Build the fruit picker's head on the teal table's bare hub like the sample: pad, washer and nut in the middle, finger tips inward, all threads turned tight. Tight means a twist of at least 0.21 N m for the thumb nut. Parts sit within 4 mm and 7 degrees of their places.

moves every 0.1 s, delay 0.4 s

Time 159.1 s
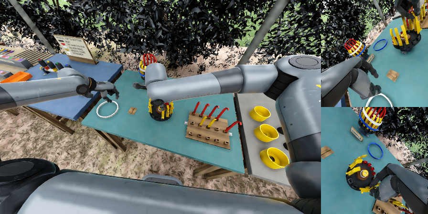C552 R505610337506594468533529590000t517539623i524554625m506545563r486543556e581542305 L431616357500600500437500423010t517473624i525435625m506456575r487460566e378535265

R504480506500495500500t500491500i501509500m500499505r500498504
R508467509500488500500m500498507r500497506
R519472503500476501500m500499508r500498508
R530487494500464501500m500500506
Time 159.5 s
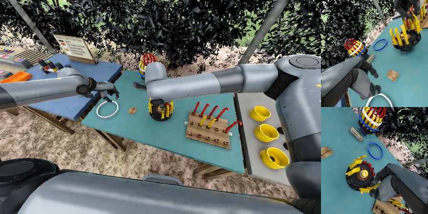C552 R505610337506594467533529590000t516536623i524556625m506545563r486543556e581541305 L431616357500600500437500423010t517473624i525435625m506456575r487460566e378535265

R539497488500455500500i500501500m500501504r500500504e551495468
R544502485500450500500m500500503e554496459
R545504483499448500500m500500502e551498453
R545505483499447500500r500500501e545497449
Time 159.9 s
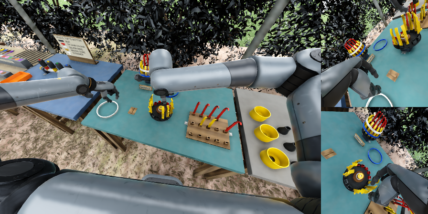C552 R509600339512594469515529595009t516528623i525564625m506543570r487540562e587537301 L431616357500600500437500423010t517473624i525435625m506456575r487460566e378535264

R544505484500449500500e535494450
R543504485500451500500
R542504486499453499500
R542504486499454499500
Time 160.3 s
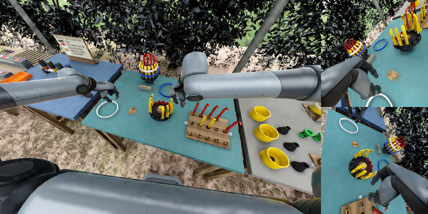C552 R525599335527595482457528586010t516527623i525565625m506544574r487540566e609535285 L430616357500600500437500423010t517473624i525435625m506456575r487460566e377535265

R543508488500453499500
R545515490499453499500
R545523494499454499500
R542533499499457499500
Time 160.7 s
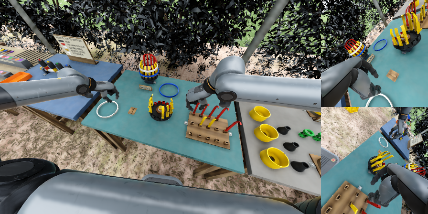C552 R546602328532594508408529527010t516527623i525565625m506544575r487540567e621533265 L430616357500600500437500423010t517473624i525435625m506456575r487460566e378535265

R535539503499465499500e500511508
R525540507499477499500
R514533509500488499500
R506522506
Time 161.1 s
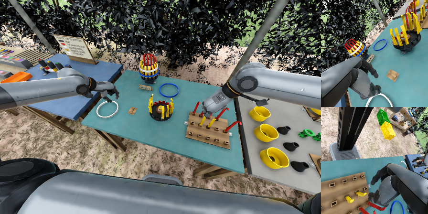C552 R565607324520594528412530462010t516527623i525565625m506544575r487540567e625533255 L431616357500600500437500423010t517473624i525435625m506456575r487460566e378535265

R502510503500499500500
R500504501
hold
hold
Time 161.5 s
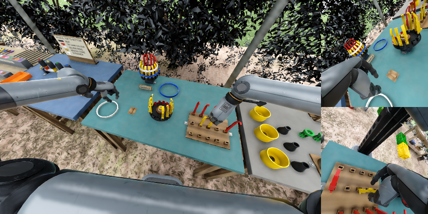C552 R576623327509594533432530433010t516527623i525565625m506544575r487540567e624538259 L430616357500600500437500423010t517473624i525435625m506456575r487460566e378535264

hold
hold
Rt501504500i500496500
hold
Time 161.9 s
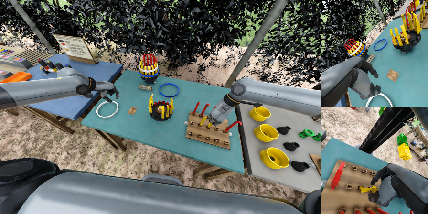C552 R576626328509594533433530432010t516527623i525565625m506544575r487540567e624540260 L430616357500600500437500423010t517473624i525435625m506456575r487460566e378535265

Ri499496500
Rt500503500i500495500
Rt500503500
Rt500503500i500495500
Rt500503500i500495500
Rt500503500i500495500
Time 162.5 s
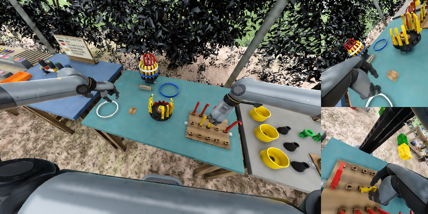C552 R576626328509594533433530432005t517531623i525561625m506544575r487540567e624540260 L430616357500600500437500423010t517473624i525435625m506456575r487460566e378535265

Rt500503500i500495500
Rt500503501i500496500
Rt500501500i500497499
Rt501506498i500493497m500500498r500500498
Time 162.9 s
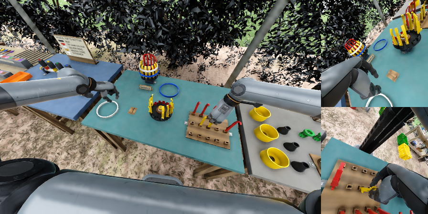C552 R576626328509594533433530432000t517534623i524557625m506544575r487540567e624540260 L431616357500600500437500423010t517473624i525435625m506456575r487460566e378535265

Rt501509497i499491496m500500497r500500497
Rt501510496i499494497
R500498500i500496497m500500497r500500497
R500495500t502507498i500499499m500500497r500500497
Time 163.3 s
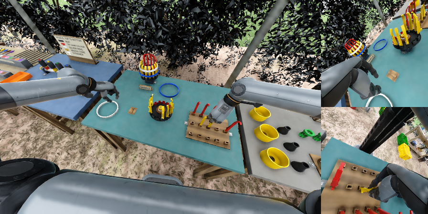C552 R576626328509594533433530432000t517535624i524553626m506544575r487540567e624540260 L431616357500600500437500423010t517473624i525435625m506456575r487460566e378535265

R500488500t502505499i500499499m500500497
R500476500i500497498m500500497r500500497
R498463500500502500500t501503499m500500497r500501498
R494451500500508499500i500495498
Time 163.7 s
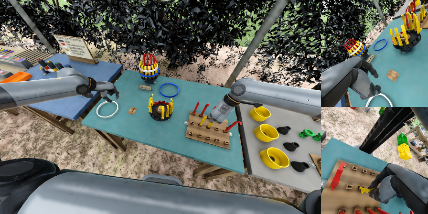C552 R576626328509594533433530432000t516535623i524550625m506544572r487540563e624540260 L430616357500600500437500423010t517473624i525435625m506456575r487460566e378535265

R486444501499516500500
R475443503499528500500t501504499i499494498e497481496
R465450504499538500500t501506499m500501499r500501499e496482500
R459462506500545500500t502507498i500493497m500501498r500501498
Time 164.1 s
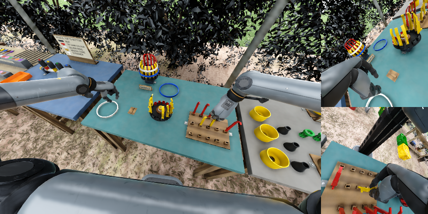C552 R576619328509594533433530433000t517536623i524553625m506544568r487540560e625536257 L430616357500600500437500423010t517473624i525435625m506456575r487460566e378535264

R456473507500549500500t502508498i499492497
R456482507500550501500m500500498r500501498
R455487506500551501500
R456490506500550501500t502507498e484493531
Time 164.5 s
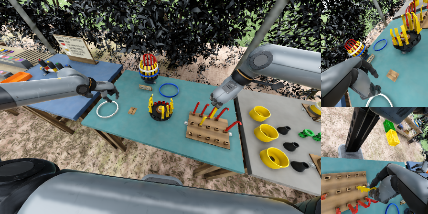C552 R568595328519594528415530457000t517536623i524552625m506544567r487541559e623529256 L430616357500600500437500423010t517473624i525435625m506456575r487460566e377535265

R457490507500550501500e478491536
R457489507500551500500e472490540
R457489507500552500500e465489542
R458489508501551500500e459487541
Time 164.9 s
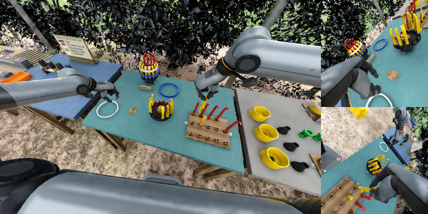C552 R550584331533594508408530523000t516537623i524552625m506545564r486543557e620526264 L431616357500600500437500423010t517473624i525435625m506456575r487460566e378535265

R459489507501550500500e454485537
R459489506501551500500e449484532
R460489505501550500500e447486527
R461489505501548500500e448487521
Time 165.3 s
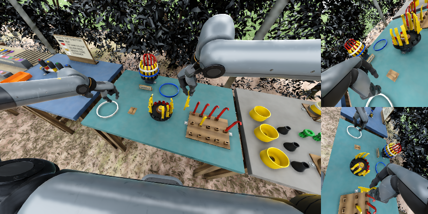C552 R529579333528594480456531584000t516537623i524552625m506544564r486543557e608522281 L430615357500600500437500423010t517473624i525435625m506456575r487460566e378535265

R466493504501542500500
R475502502501532500500
R485513501500520501500
R493527501500510501500
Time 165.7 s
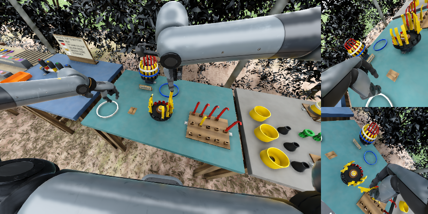C552 R511574335508594467525530592000t516537623i524552625m506544564r486543557e587515295 L431616357500600500437500423010t517473624i525435625m506456575r487460566e378535265

R499538501
R500543500
R500544500e498517507
R500542500e497515506
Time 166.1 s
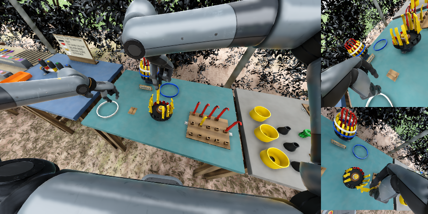C552 R499575336491594468565530570000t516537623i524552625m506544564r486543557e572514300 L431616357500600500437500423010t517473624i525435625m506456575r487460566e378535265

R500535499
R500522499
R500511500
hold
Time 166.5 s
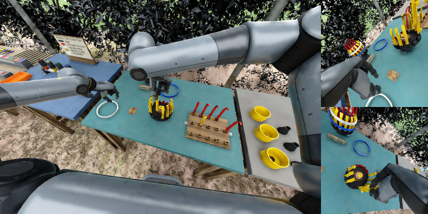C552 R498592337490594468567530568000t516537623i524552625m506544564r486543557e570521303 L430616357500600500437500423010t517473624i525435625m506456575r487460566e378535264

hold
hold
hold
R501500500500501500500
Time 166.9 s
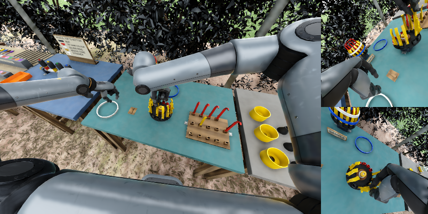C552 R498603337490594468567530568000t516537623i524552625m506544564r486543557e569526305 L430616357500600500437500423010t517473624i525435625m506456575r487460566e378535265

hold
hold
hold
hold
R500501500498501500500
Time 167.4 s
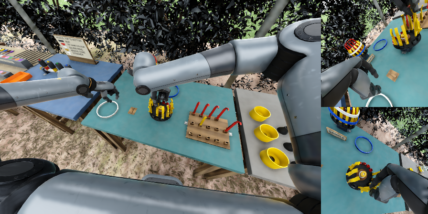C552 R498603337490594468567530568000t516537623i524552625m506544564r486543557e569526305 L431616357500600500437500423010t517473624i525435625m506456575r487460566e378535265

R500502500497502499500
R501503500498502499500
R501503500498502499500
R501504500
R501503499
R502503499
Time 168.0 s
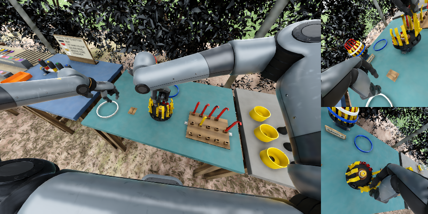C552 R498604337490594466568531566000t516537623i524552625m506544564r486543557e568527306 L430616357500600500437500423010t517473624i525435625m506456575r487460566e378535265

R502503499
R501504499
R500504500
R500504500
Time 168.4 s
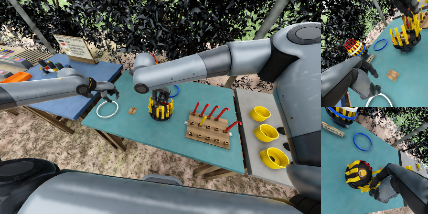C552 R498605337490593464570532564000t516537623i524552625m506544564r486543557e568528306 L431616357500600500437500423010t517473624i525435625m506456575r487460566e378535265

R500504500
R500505500
R499505500
R500505500
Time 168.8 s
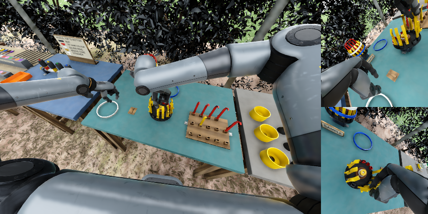C552 R499607336490593465570532564000t516537623i524552625m506544564r486543557e568528306 L430616357500600500437500423010t517473624i525435625m506456575r487460566e378535265

R500505500
R500505500t503507498
R500504500
hold
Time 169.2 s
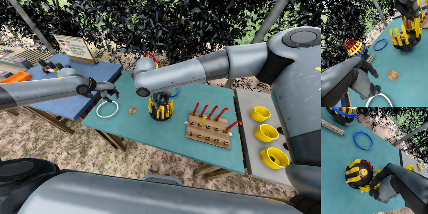C552 R499609337490593465570532564000t516537623i524552625m506544564r486543557e568530306 L430616357500600500437500423010t517473624i525435625m506456575r487460566e378535265

R500500500
hold
hold
hold
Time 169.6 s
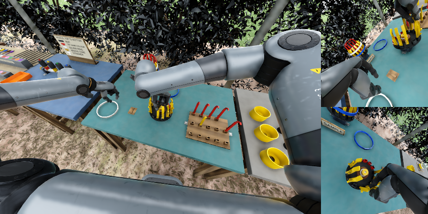C552 R498611337490593465570532564000t517537623i524552625m506544564r486543557e567531307 L431616357500600500437500423010t517473624i525435625m506456575r487460566e378535265

R501500499
hold
Rt502506498i499494498
Rt501502499i500498499
R500499500t500499500i500501500
R500499501t500499500
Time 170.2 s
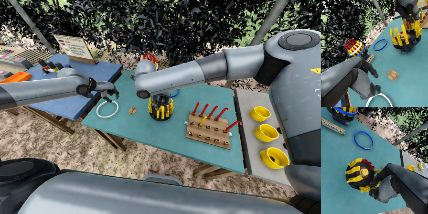C552 R499611337490593465570532564000t517537623i524552625m506544564r486543557e567531307 L431616357500600500437500423010t517473624i525435625m506456575r487460566e378535265

R500498501t500498500i500502500
R500497500t500498500i500502500
R501495501500499500500t500495500i500506500m500500501r500500501
R506481506500494500500t500492500i501510500m500499505r500499505
R511466510500488501500t500494500i501509500m500500506
R519470506500476501500m500500506r500499505
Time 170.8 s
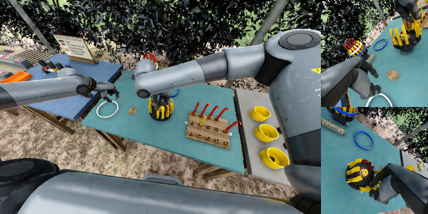C552 R499610337490593465570532564000t517535623i524554625m506544564r486543557e567530306 L431616357500600500437500423010t517473624i525435625m506456575r487460566e378535265

R526485498500463500500m500500506r500499505
R530497492500454500500m500500505e542494483
R532502490500450501500r500499503e548496477
R533504489500447501500r500499502e551501472
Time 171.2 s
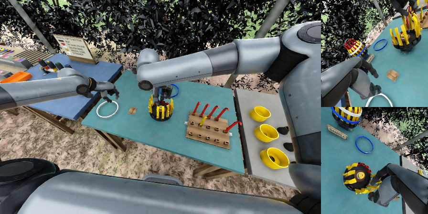C552 R502601339494593464560532573010t517528623i525564625m506544569r487542561e571527305 L431616357500600500437500423010t517473624i525435625m506456575r487460566e378535265

R534504487500446501500e549504468
R535503487500446501500e546503463
R535503487500447501500e542503460
R534503488500449501500e534502461
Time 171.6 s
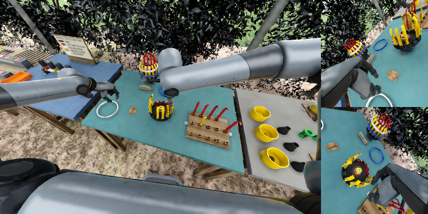C552 R516600337518593469500532595011t516527623i525565625m506544574r487541566e588524298 L431616357500600500437500423010t517473624i525435625m506456575r487460566e378535265

R533503488500450500500e527500464
R532504489500452500500
R532503490499453500500
R533506491499453500500
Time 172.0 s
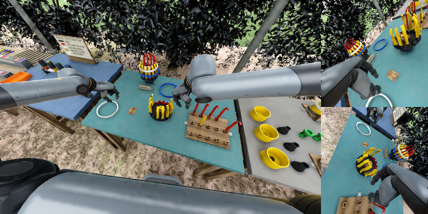C552 R531601332534594491432531566011t516527623i525565625m506544574r487540567e608525282 L430616357500600500437500423010t517473624i525435625m506456575r487460566e378535265

R535512494499452500500
R536521497499452499500
R534531501499455499500e501511504
R530538505499463499500e498513511
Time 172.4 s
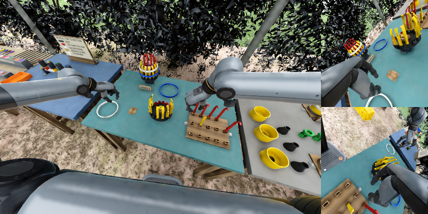C552 R545603328531594515405530506011t516527623i525565625m506544574r487540567e618526268 L430616357500600500437500423010t517473624i525435625m506456575r487460566e378535265

R521539509499475499500e496515516
R512534509499487499500e496513515
R505523507500495500500
R502512504
